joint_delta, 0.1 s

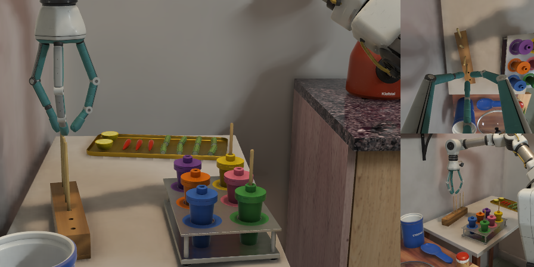R joints -41 142 35 70 -49 80 50, 650 -302 996, -1 3 -100, -79 61 2, 18, tips 0 -15 199, 13 7 199, -14 8 199. Torso joints 252. Camera 657 807 1301, -20 -94 -28, -98 21 1

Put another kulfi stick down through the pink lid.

R486490521501481504508501t500499500i500500500m500500500
